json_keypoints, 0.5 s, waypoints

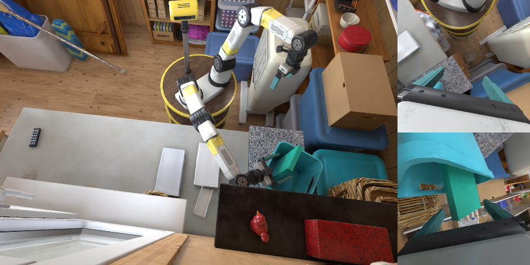R 819 -114 279, 28 93 -23, -96 29 0, 110. L 495 154 402, 0 0 -100, 0 100 0, 110. Camera 762 -604 1310, -31 24 -92, 62 79 0
{"right": {"points": [785.5, -225.3, 307.3, 881.3, -132.3, 279.1, 756.8, -94.9, 279.2]}, "left": {"points": [495.2, 154.0, 522.4, 495.0, 219.1, 402.4, 494.9, 89.1, 402.3]}}

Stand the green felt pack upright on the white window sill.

{"right": {"points": [801.2, -171.8, 294.0, 897.5, -79.6, 265.0, 773.2, -41.4, 265.3]}, "left": {"points": [494.8, 154.9, 522.4, 494.7, 219.9, 402.4, 494.6, 89.9, 402.4]}}
